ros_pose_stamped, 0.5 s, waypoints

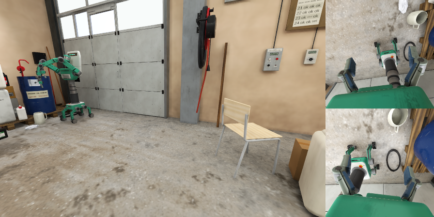R 418 -345 785, -8 6 -99, -33 -94 -3, 116. L 544 45 990, 0 0 -100, 0 -100 0, 116. Base. Camera 2038 3124 1068, -89 -39 -25, -40 92 0
right_pose: {position: {x: 0.4179, y: -0.3450, z: 0.7849}, orientation: {x: -0.985, y: 0.166, z: 0.045, w: 0.024}}
right_gripper: {position: 0.1160}
left_pose: {position: {x: 0.5441, y: 0.0447, z: 0.9899}, orientation: {x: -1.000, y: 0.000, z: 0.001, w: 0.001}}
left_gripper: {position: 0.1160}
base: {forward: 0.0000, left: 0.0000, turn_left: 0.000}

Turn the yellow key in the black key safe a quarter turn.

right_pose: {position: {x: 0.3022, y: -0.3440, z: 0.6265}, orientation: {x: -0.952, y: 0.295, z: 0.076, w: 0.045}}
left_pose: {position: {x: 0.5443, y: 0.0449, z: 0.9898}, orientation: {x: -1.000, y: 0.000, z: 0.000, w: 0.000}}
base: {forward: 0.0001, left: 0.0000, turn_left: 0.000}
